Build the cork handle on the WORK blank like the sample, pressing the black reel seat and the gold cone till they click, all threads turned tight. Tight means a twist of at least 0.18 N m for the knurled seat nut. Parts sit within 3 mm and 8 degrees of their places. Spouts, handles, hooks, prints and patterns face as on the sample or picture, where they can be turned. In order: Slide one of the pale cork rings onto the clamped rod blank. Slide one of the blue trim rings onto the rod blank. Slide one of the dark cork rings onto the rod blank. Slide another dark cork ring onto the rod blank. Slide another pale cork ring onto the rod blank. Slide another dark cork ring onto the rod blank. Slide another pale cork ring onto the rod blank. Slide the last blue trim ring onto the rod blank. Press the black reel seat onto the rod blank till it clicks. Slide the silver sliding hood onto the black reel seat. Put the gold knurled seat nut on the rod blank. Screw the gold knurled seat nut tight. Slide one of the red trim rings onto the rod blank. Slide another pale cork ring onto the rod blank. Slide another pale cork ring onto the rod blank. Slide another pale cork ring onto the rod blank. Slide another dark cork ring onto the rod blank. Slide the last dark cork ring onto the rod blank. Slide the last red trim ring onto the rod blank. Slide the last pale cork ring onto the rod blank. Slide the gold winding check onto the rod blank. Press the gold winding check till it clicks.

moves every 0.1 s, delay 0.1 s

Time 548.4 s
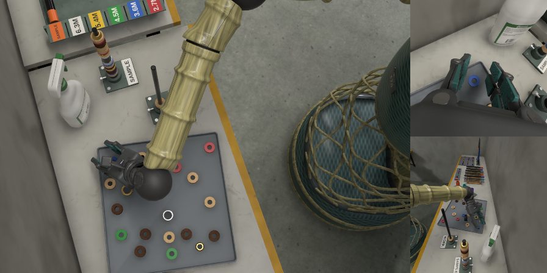C576 R448824319442571540557501582044e530736395

R501500500500508500500
R501500500500511500500
R501500500500512500500
R502500500500512500500
R502500500501509500500
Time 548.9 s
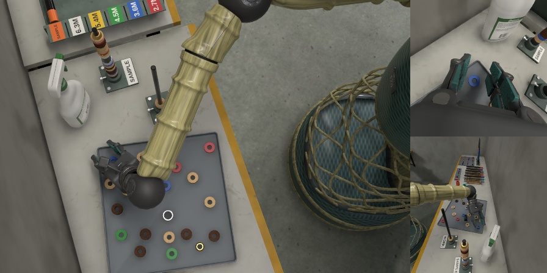C576 R448824319450571549571501570044e531739389

R502499500501506500500
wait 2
R500500500
hold
R500501500
R500506500
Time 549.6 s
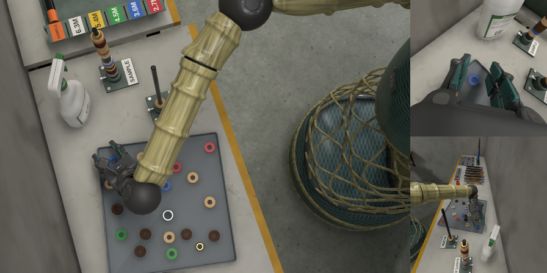C576 R448824319454571554576500565044e531741386

R500512500
R500514499
R500512500
R500508500
R500504500
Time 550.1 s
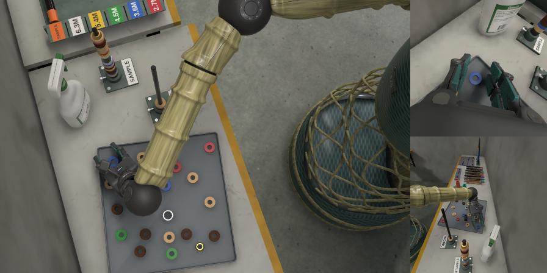C576 R448829319454571554576500565044e531744384

hold
hold
R500500500499500500460
R500500500500500500460
R500500500500500500460
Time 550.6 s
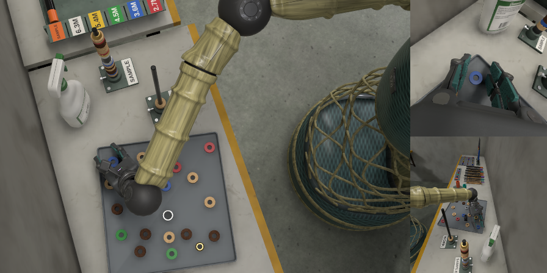C576 R448830319454571553576501565038e531745385

R500500500500500500471
R500499500
R501492501
R501483501
R502469503500498500500
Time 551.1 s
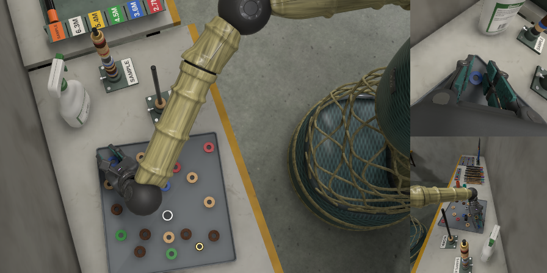C576 R449828319454571553576501565029e531744385

R505458506500496500500
R508450509500492500500
R510448512500489500500
R512448515500487500500
R513449517500485499500
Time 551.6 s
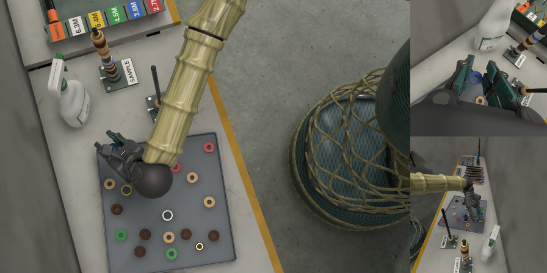C576 R452804323446571546566501575029e531726397

R514449518500484499500
R516449519500483499500
R517451520500483500500
R517452521500483500500
R518453522500483499500
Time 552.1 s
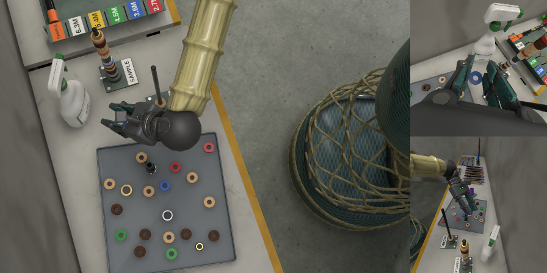C576 R461777333434570527540501592029e538704423

R520454524500484499500
R522457527500485500500
R524462529500487500500
R525471530500490499500
R525483530500493499500e523496544
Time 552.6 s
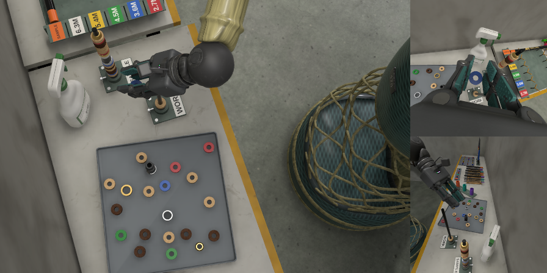C576 R472754348429570509513501599029e551690451

R519495524500496500500e516502533
R513503517
R506504508
hold
hold
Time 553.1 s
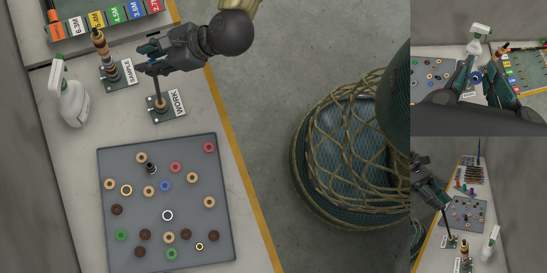C576 R480752357429570505508501600029e559690467

R500504500
R501507501
R501508500
R500509500
R500513500
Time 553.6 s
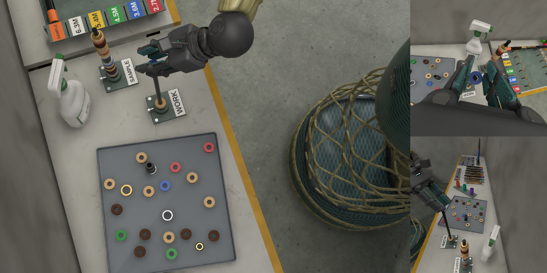C576 R480755357429570505508501600029e558691467

R500520500
R501528500
R501535500
R500541500
R500544500
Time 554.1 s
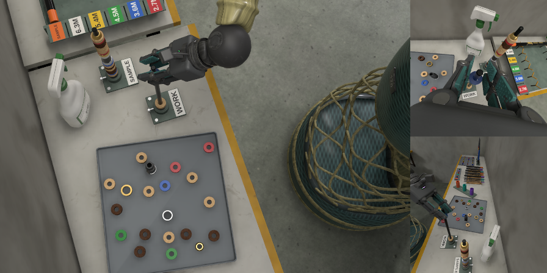C576 R480769357429570505508501600029e555696466

R501544500
R501543500e488525497
R501544500e488526497
R500544500e488526496
R501543500
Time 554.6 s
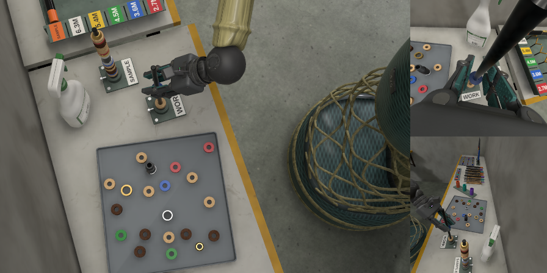C576 R480793357429570505508501600029e548708464

R501543499
R501541500
R500535500
R500526500
R500517500
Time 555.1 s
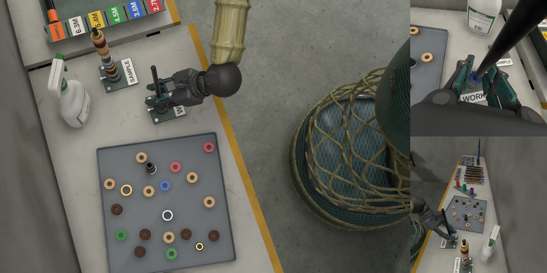C576 R480815357429570505508501600029e543722461

R500510500
R500507500
hold
R500502500
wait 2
R500502500500500500515
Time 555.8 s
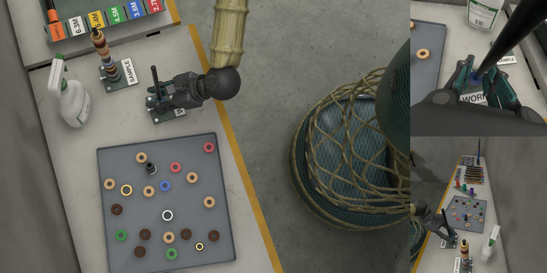C576 R480819357429570505508501600029e542725460

hold
hold
hold
hold
hold
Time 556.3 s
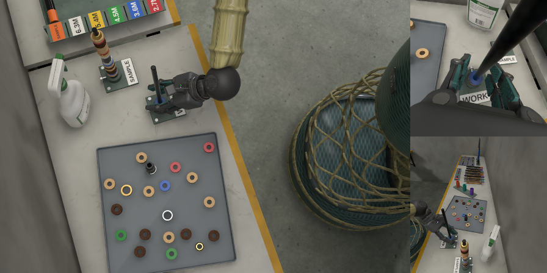C576 R480819357429570505508501600044e542725460

hold
R507497499
R515493498
R525489497
R531487496
R528487491
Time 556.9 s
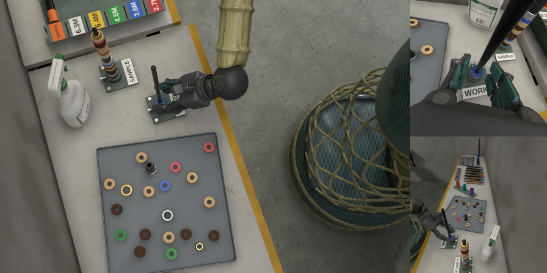C576 R486817357429570505508501600044e543723461

R519487483
R507486470
R497485459
R490486453
R486487451
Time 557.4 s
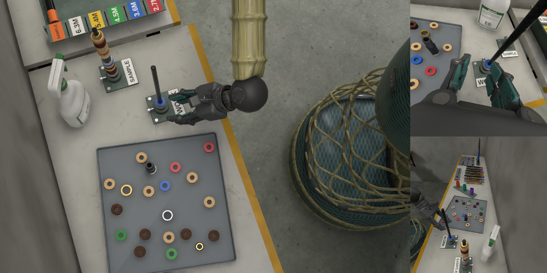C576 R494809345429570505508501600044e540719451

R483488451
R481490451
R479492451
R477495452
R475498453
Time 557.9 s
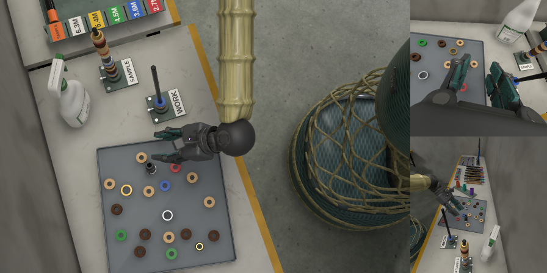C576 R485803318429571506509501600044e534718427

R473502454
R470508457
R467514461
R465522468
R464528476
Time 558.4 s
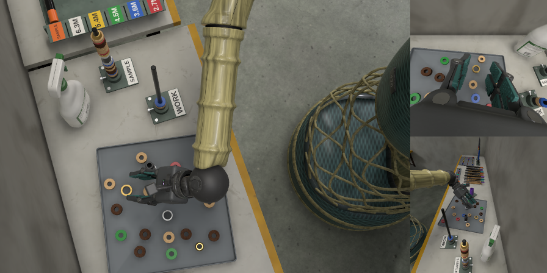C576 R470806294430571506509501600044e531725402

R466531485
R470531492
R478526497
R486518501
R493509502
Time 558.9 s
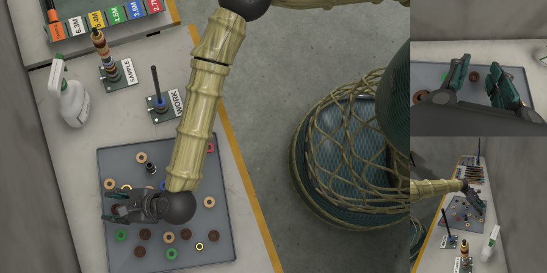C576 R453821285430571506509501600044e531740389

hold
hold
hold
R500506500
R500512500
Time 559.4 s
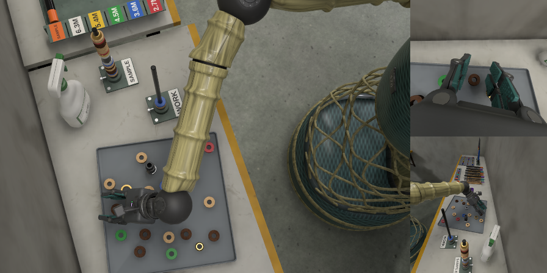C576 R452824286429570505508501600044e531741389

R500515500
R500512500
R501508500
R501504500
R500501500500500499500
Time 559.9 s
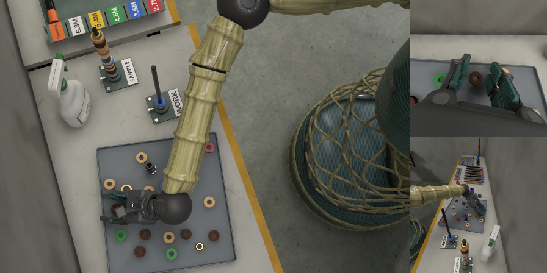C576 R452830286429570505508501600044e530745388

R500500500
hold
hold
R500500500500500500460
R500500500500500500460
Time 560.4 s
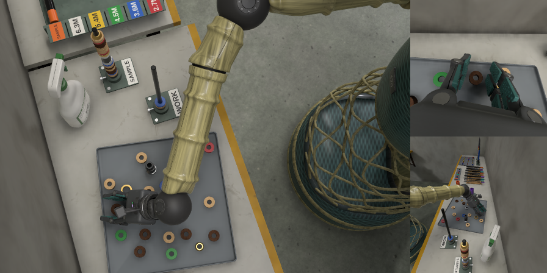C576 R452830286430571505508501600044e530746388

R500500500500500500460
R500499500500500500470
R501498500
R501493501
R501485502
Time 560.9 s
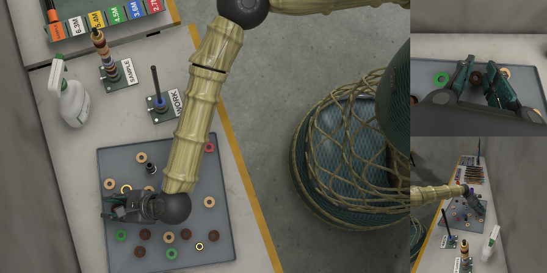C576 R452830286430571505508501600028e530745388

R502472505
R504462509
R506456515500500500500
R508455521
R510455524
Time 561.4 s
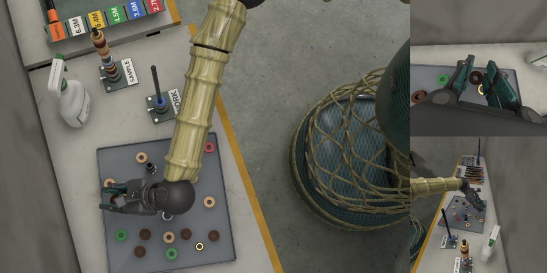C576 R454812291429571505508501600028e530735395

R511456527
R511458529
R512459530
R512460532
R513461533
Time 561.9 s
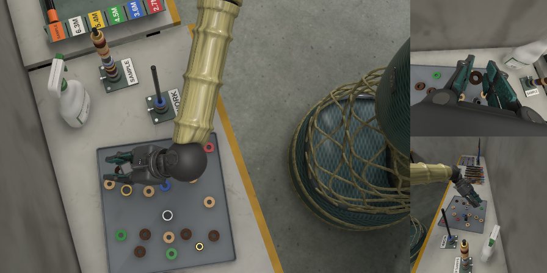C576 R460789306429571505508501600028e533718413

R513462533
R514462534
R514463535
R514465536
R515466537
